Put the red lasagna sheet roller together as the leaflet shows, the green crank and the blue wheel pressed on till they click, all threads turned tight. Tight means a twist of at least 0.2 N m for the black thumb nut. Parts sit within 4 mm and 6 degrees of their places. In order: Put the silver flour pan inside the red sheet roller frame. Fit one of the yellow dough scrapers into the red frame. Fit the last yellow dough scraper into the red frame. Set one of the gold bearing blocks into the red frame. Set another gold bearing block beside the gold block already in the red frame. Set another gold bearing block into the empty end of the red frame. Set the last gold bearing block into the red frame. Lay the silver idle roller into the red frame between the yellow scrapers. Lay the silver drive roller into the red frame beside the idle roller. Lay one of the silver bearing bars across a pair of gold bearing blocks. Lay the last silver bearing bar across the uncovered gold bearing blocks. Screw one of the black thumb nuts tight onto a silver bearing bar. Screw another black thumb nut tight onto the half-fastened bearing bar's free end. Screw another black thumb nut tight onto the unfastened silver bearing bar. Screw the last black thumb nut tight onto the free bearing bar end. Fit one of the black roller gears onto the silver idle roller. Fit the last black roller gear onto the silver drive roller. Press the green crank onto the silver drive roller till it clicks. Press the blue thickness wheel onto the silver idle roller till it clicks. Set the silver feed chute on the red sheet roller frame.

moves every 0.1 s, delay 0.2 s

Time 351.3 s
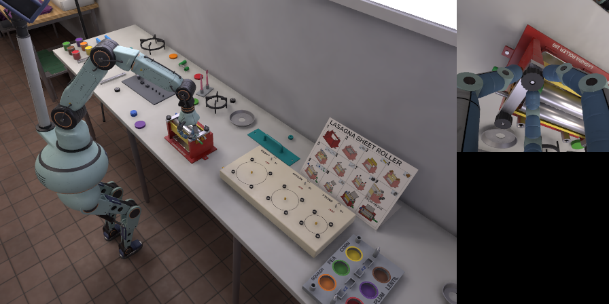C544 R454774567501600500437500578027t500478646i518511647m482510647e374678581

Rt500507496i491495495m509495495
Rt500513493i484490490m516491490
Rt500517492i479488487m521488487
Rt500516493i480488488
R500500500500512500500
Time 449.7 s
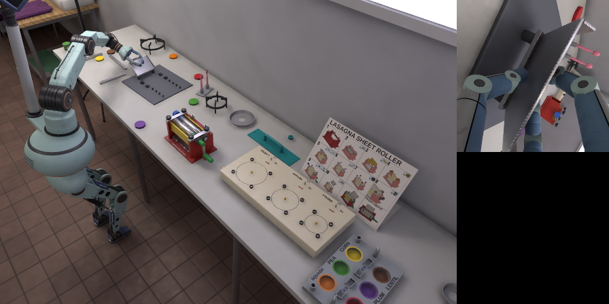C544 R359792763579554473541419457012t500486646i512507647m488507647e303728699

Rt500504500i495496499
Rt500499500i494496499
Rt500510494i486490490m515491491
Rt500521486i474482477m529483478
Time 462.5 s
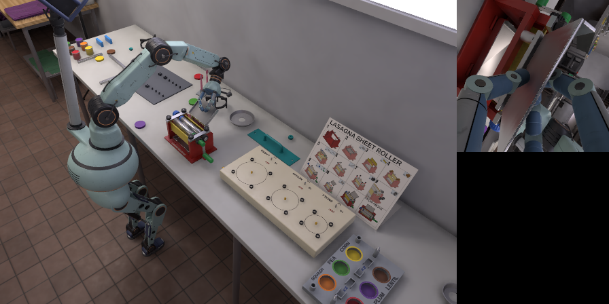C544 R469769610468556424456420459011t500485646i509508646m489508645e419697621

Rm498501501
hold
hold
hold
R505492511
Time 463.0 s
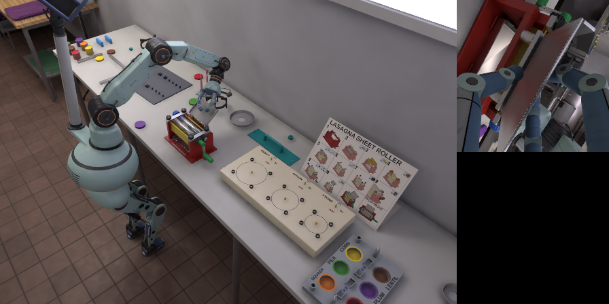C544 R469769610468556424456420459026t500479647i518511646m482511647e419697621

R509483522
R511478527503500499500
R510475526507500497500
R506471516512500495500
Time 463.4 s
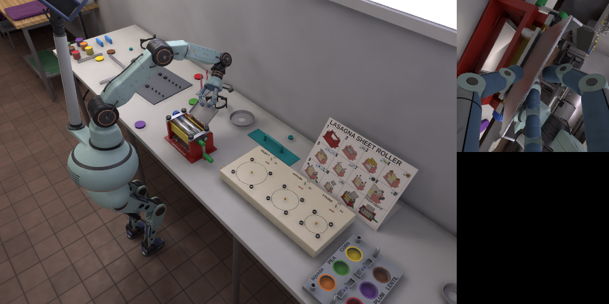C544 R472764616468557424456420459026t500479647i518511646m482511647e420699623

R502469505515500494500
R500468500516500494500
R500468499516500494500
R500471499515500494500
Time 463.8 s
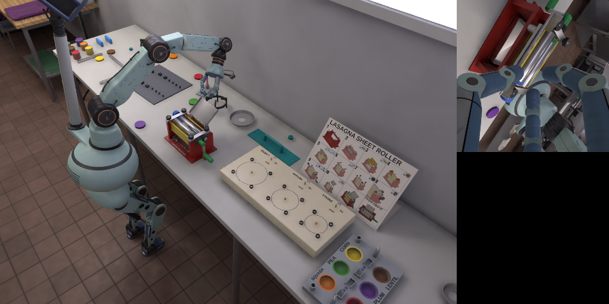C544 R474752622474573436450433445026t500479647i518511646m482511647e417694622

R500475499513500495500
R500485499508500497500
R500495500
hold
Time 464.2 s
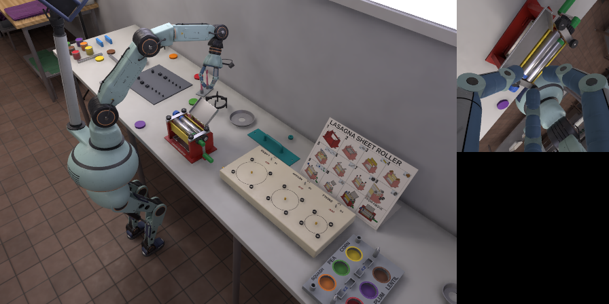C544 R474740622481586453445451433026t500479647i518511646m482511647e409683614

hold
R498492495t500494500i506503501m495503500
R497483491t500482500i516509501m484509500
R496479490t500481500i517509500m483509500
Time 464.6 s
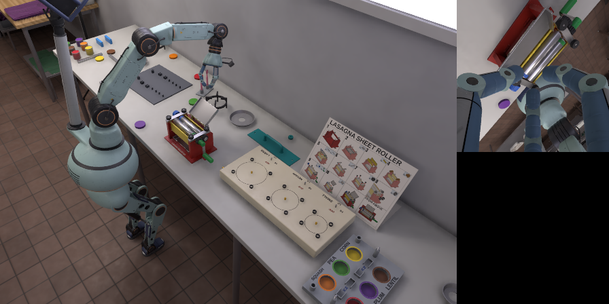C544 R474740622481586454445451432026t500479647i518511646m482511647e408681613

R496479491
R496479491
R496479491
R496479491m499501500
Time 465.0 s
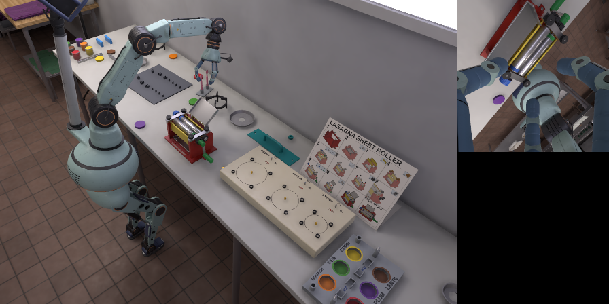C544 R472731618481587454445452432064t500460647i534520647m466520647e405679611

R497479490
R497480491
R497482492
R498489495
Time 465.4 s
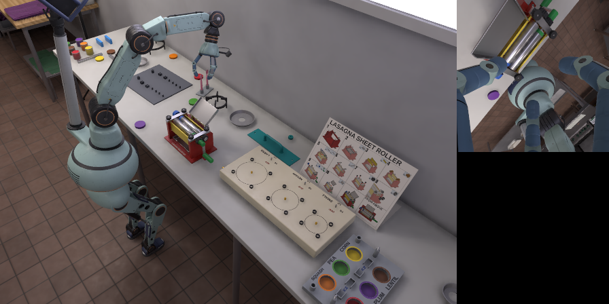C544 R470721613481587454445452432066t500459647i536520646m464521647e403676609

hold
hold
hold
hold
